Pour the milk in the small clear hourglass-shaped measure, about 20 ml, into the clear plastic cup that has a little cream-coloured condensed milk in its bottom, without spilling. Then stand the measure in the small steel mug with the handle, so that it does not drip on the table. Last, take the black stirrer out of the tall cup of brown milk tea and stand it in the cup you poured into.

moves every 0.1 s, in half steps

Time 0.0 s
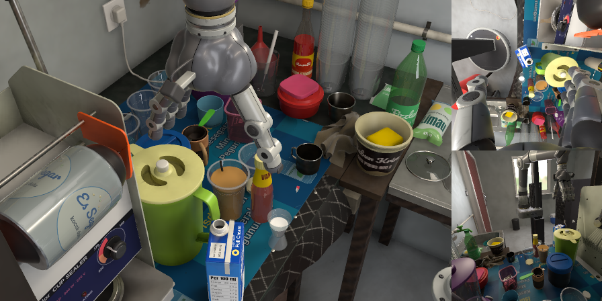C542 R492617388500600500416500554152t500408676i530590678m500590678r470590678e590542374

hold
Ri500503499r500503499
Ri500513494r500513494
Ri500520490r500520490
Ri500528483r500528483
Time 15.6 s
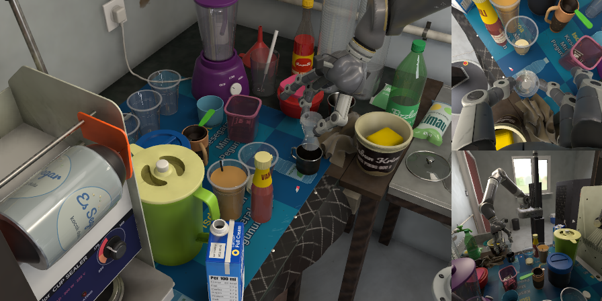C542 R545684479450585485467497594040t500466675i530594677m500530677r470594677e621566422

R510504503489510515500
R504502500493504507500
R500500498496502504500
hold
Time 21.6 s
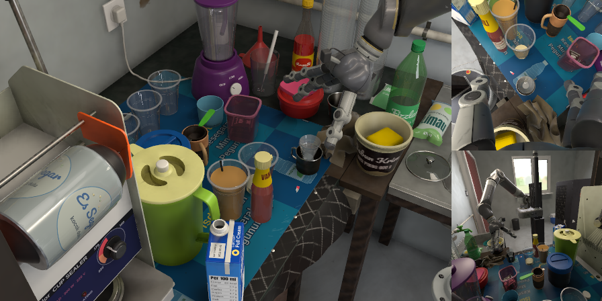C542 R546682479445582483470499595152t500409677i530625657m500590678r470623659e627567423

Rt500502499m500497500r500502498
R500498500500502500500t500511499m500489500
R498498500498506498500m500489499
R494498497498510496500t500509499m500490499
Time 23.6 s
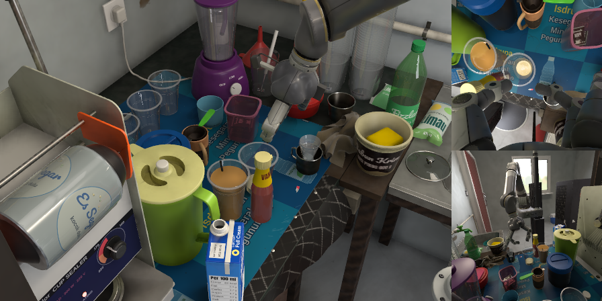C542 R519681466471596500543512590040t500462663i530625657m500525660r470622660e591557404

R456498478497524490500t500509492
R458498478495522489500t500507497
R458500480495522487500t500506500m500499500
R458500480495522487500t500505501
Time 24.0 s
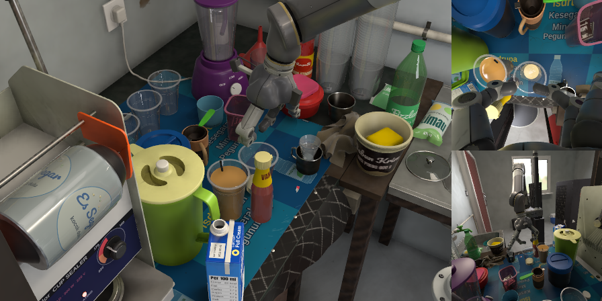C542 R510681462480598501559511580027t500471657i530625657m500521660r470622660e580559399

R460498478497522490500t500502501m500499500
R464498480497522490500t500503499i500497502m500496498r500501499
R464500482495522487500t500501500i500500499m500499500r500503497
R464502482495522487500t500503499i500499501m500497499r500502498
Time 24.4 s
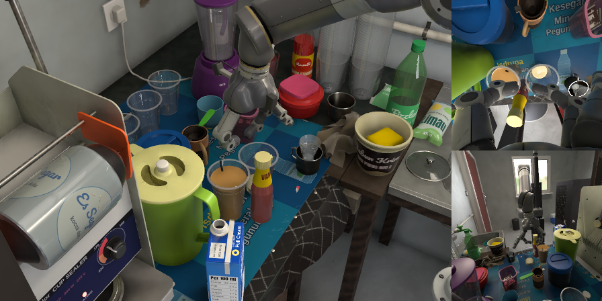C542 R502680458489599500573508568023t500473658i530623658m500519659r470621660e570564395

R468500483495522489500t500503500i500502498m500502501r500504497
R473498485495524489500r500505496
R475500488495522489500r500503497
R475500488495522489500
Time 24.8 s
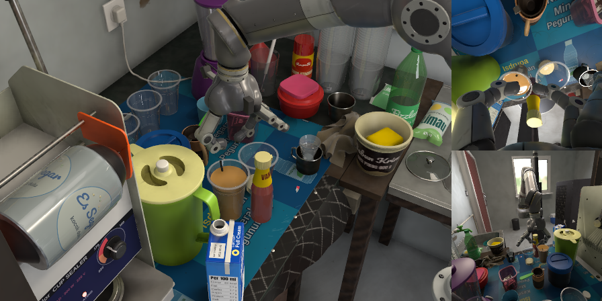C542 R496680455497600498584504554022t500476658i530624657m500521660r470624658e563570393

R481500490497522490500r500501499
R485500492497518490500
R490500495497516492500
R492502497496512496500
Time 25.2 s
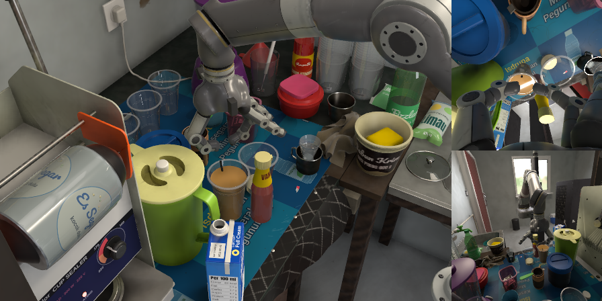C542 R493680453503600495591499541022t500476658i530624657m500521660r470624658e557576392

R496500498498506498500r500502498
hold
hold
R500500500500500500500
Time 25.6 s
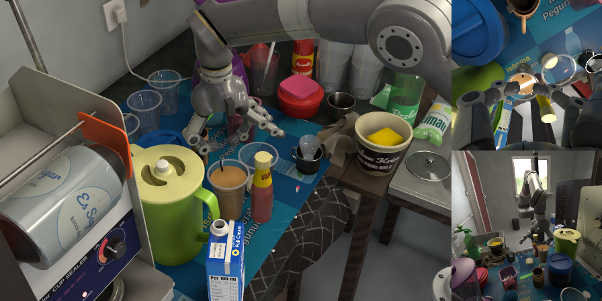C542 R492681453504600495592499540022t500476658i530624657m500521660r470623659e556577392

hold
hold
R500502500
R500508498
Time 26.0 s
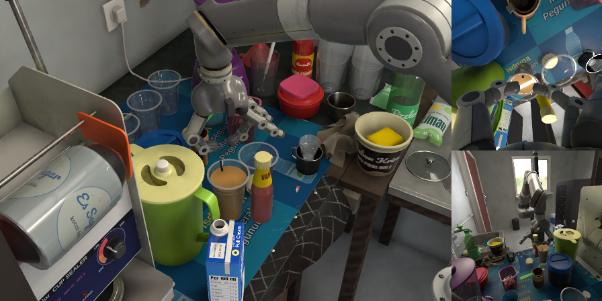C542 R492681453504600495592499540022t500476658i530624657m500521660r470623659e556577392

R498516496
R496522496
R494524495
R497524494
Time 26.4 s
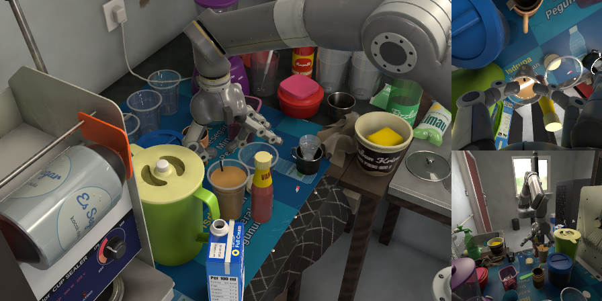C542 R491685452504600494592499540022t500476658i530624657m500521660r470623659e555579393

R498522496
R498518498
R498514500
R500510500
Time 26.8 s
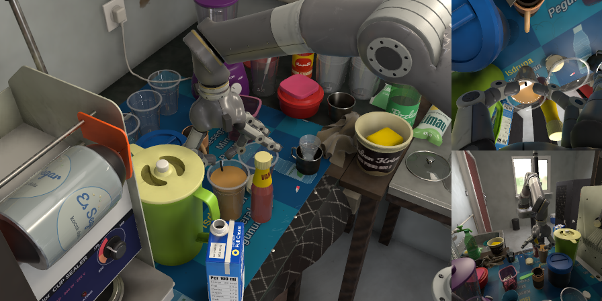C542 R491690452504600494592499540022t500476658i530624657m500521660r470623659e554581393

R502506500
R502504500
R500502498
hold
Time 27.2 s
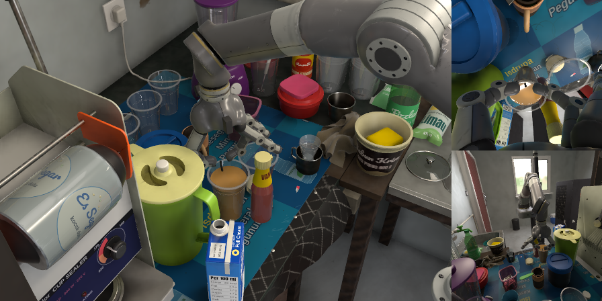C542 R491691452504600494592499540022t500476658i530624657m500521660r470623659e554581393

hold
hold
Rt500504500m500496500r500502498
Rt500505500m500495500
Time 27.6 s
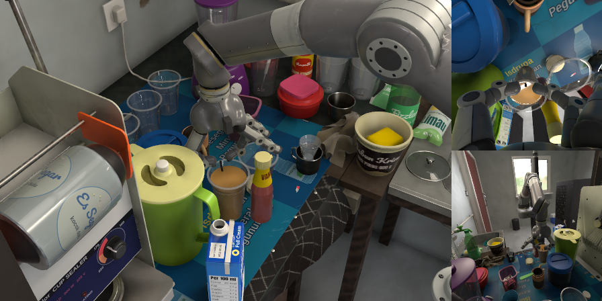C542 R491691452504600495592499540020t500476658i530624657m500520660r470623659e554581393

hold
Rt500504500m500495500
Rt500503500m500495500
Rt500503500m500495500
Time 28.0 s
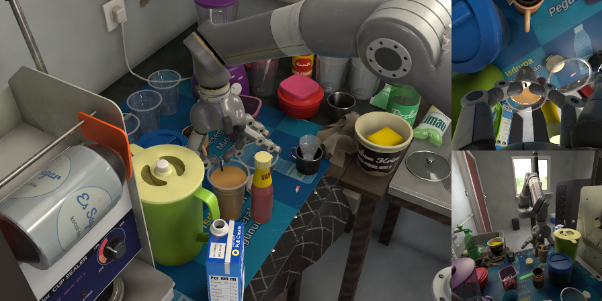C542 R491691452504600495592499540008t500482658i530624657m500513660r470622659e554581393

Rt500504500m500495500
Rt500504500m500495500
Rt500504500m500495500
Rt500504500
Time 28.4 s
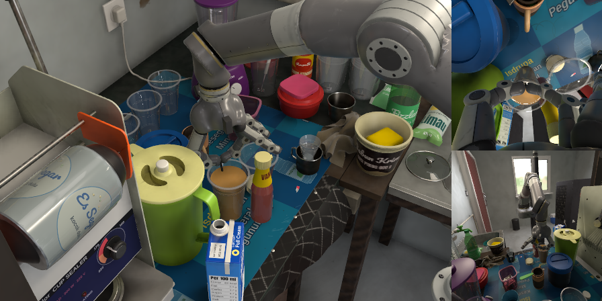C542 R491691452504600495592499540000t500486658i530624657m500508660r470622659e554581393

Rt500505500
Rt500505500
Rt500501499i500499501m500497498r500502498
Rt500501497i500497503m500493496r500498502
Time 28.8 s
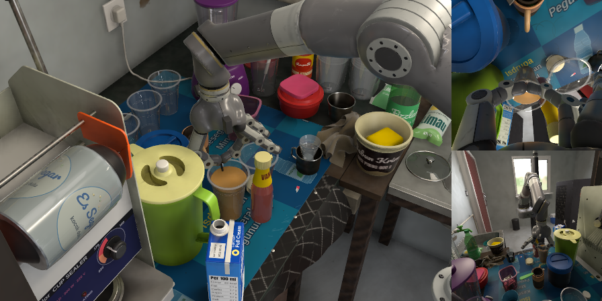C542 R491690452504600495592499540000t500488659i530624657m500509661r470622659e554581393

Ri500494505r500494505
Rt500503498i500492506r500493506
Ri500492506m500494497r500494505
R500498500i500492506r500496503
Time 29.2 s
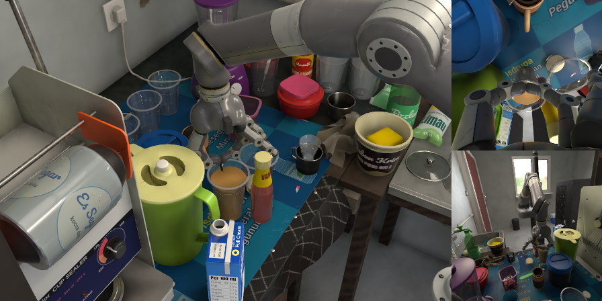C542 R491691452504600494592499540000t500486658i530616664m500507660r470614666e554581393

R500496500i500493505r500497502
R500490502i500493505r500498501
R502482502i500493505
R504472504i500493504
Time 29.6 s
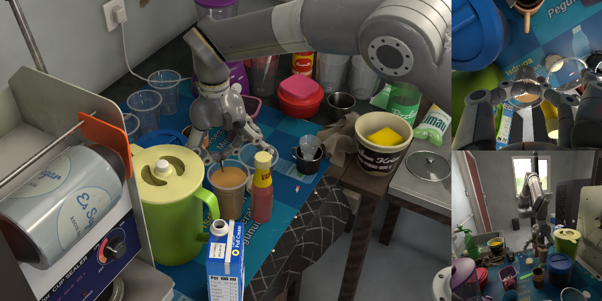C542 R491688452504600495592499540000t500486658i530607670m500507660r470607671e554580393

R508464505i500492504
R507450507
R507440509
R507430507
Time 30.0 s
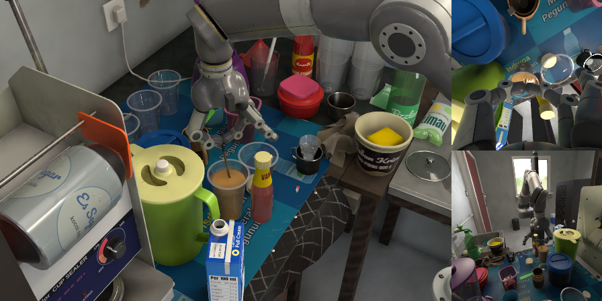C542 R493676454503600495592499540000t500486658i530601673m500507660r470606672e557576392

R508424505
R507422509
R513426515
R524440526500500500500
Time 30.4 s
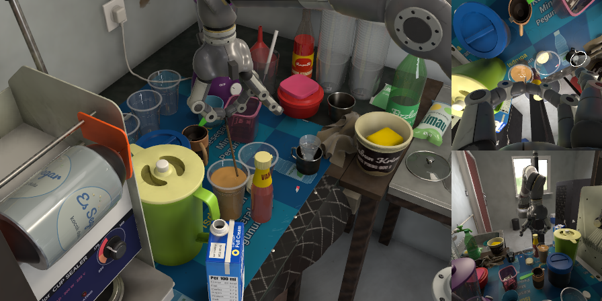C542 R495660456503600495592499540000t500486658i530601673m500507660r470606672e561571391

R532456539502500500500
R540478548506500503500
R541494550508500505500
R540506542508500505500
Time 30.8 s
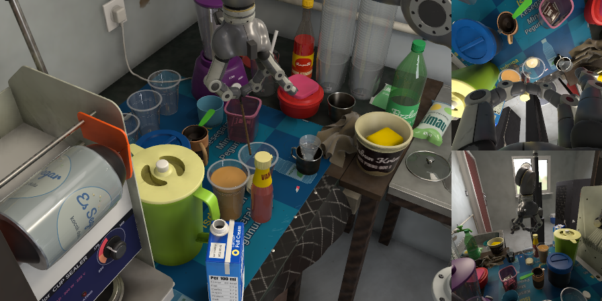C542 R503656465501600499592499539000t500486658i530601673m500507660r470606672e566567394

R531510533508500505500
R520508522506500505500
R511506511506500503500
hold
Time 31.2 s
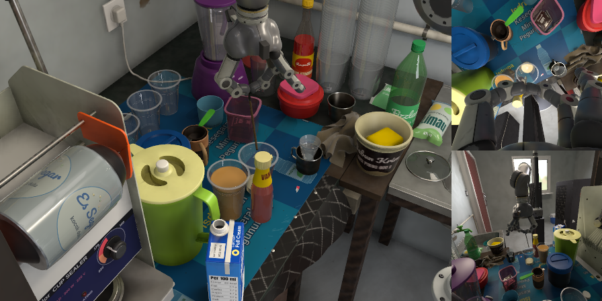C542 R507658471498600503592500540000t500486658i530601673m500507660r470606672e569565394

R502500500
hold
hold
hold
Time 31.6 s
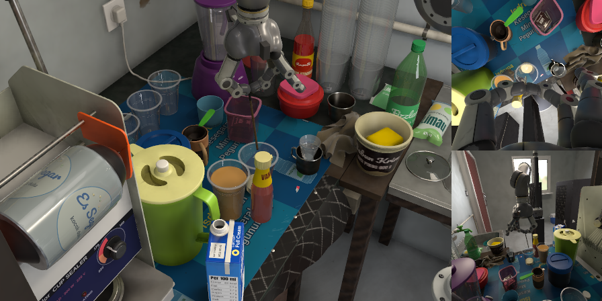C542 R508658471498600504592500540000t500486658i530601673m500507660r470606672e569564394

hold
R500510500
R500522500
R500538500
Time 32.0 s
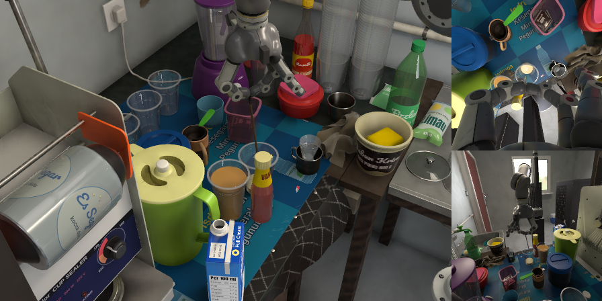C542 R507661471498600504592500540000t500486658i530601673m500507660r470606672e568565394

R500552500
R500562498
R500566498
R502566500
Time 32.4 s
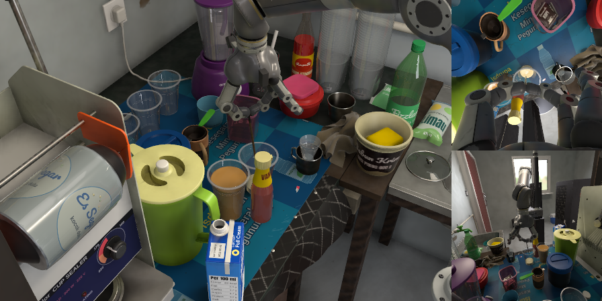C542 R508675471499600503592500540000t500486658i530601673m500507660r470606672e566569396

R502564500
R500554500e485520505
R500544498e488516503
R500530500e494510503
